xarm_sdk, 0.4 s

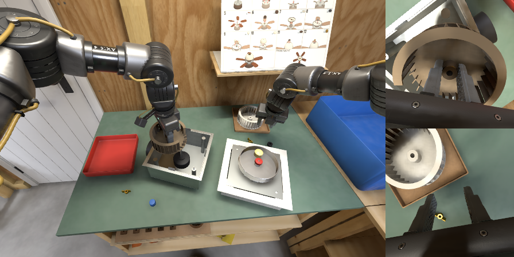R 683 -326 88, 31 -11 -95, -34 -94 0, 45. L 541 88 163, 0 0 -100, 87 49 0, 23. Base. Head 0 47. Camera 130 0 648, 68 0 -73, 0 -100 0
right.set_servo_cartesian([682.6, -325.7, 88.4, -179.8, -19.0, -19.8])
right.set_gripper_position(345)
left.set_servo_cartesian([541.0, 88.3, 163.3, 179.9, 0.2, 119.4])
left.set_gripper_position(176)
base.move(0.0, 0.0, 0.0)
head.move(0.1, 46.9)

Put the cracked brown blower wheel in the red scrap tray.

right.set_servo_cartesian([730.7, -301.7, 75.7, -179.7, -33.0, 4.5])
left.set_servo_cartesian([552.0, 192.3, 164.2, 180.0, 0.0, 119.4])
left.set_gripper_position(0)
